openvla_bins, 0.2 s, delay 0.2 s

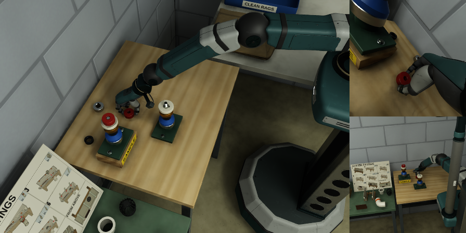R -181 -18 1251, 2 57 82, -100 -5 6, 23, tips 15 19 125, 15 71 126, 6 43 74. Camera 1031, -2 -57 -82

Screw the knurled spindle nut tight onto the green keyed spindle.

129 126 124 128 128 128 14 128 129 128 128 127 128 128 128 126
